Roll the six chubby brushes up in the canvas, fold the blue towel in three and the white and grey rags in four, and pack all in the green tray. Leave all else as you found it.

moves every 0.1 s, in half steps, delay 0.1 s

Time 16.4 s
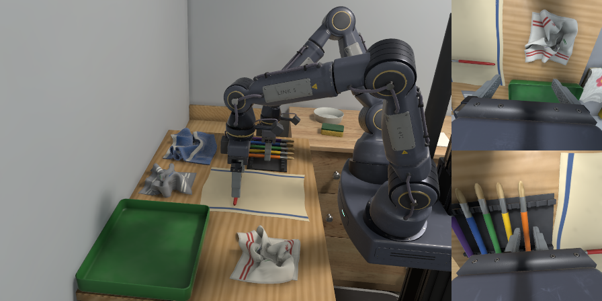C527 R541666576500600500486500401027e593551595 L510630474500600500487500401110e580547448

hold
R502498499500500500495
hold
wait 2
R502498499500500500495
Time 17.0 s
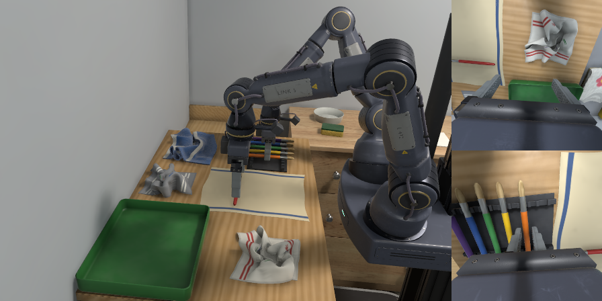C527 R541666576500600500486500401022e593551595 L510630474500600500487500401110e580547448

hold
R502498501500500500495
hold
R502500499501500502497
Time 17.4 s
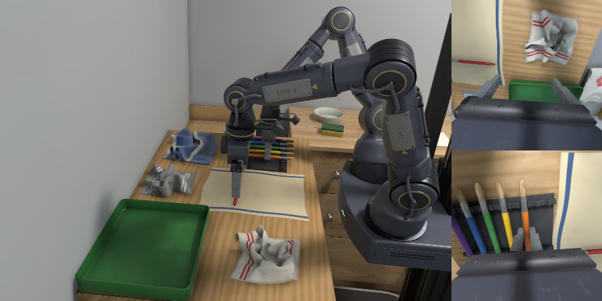C527 R541666577500600500486500401012e593551595 L510630474500600500487500401110e580547448

hold
R502498499500500500497
R502498499500500500497
R502500499500500500497
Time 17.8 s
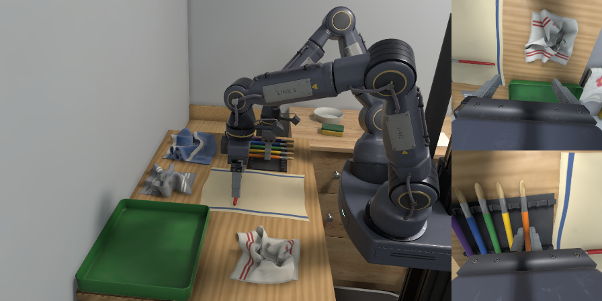C527 R541666576500600500486500401012e593551594 L510630474500600500487500401110e580547448

R502500499500500500497
R502500501500500500497
R502498501500500500497
R502498499500500500497
R502496499500500500497
R502492499500500500497
R502484499500500500497
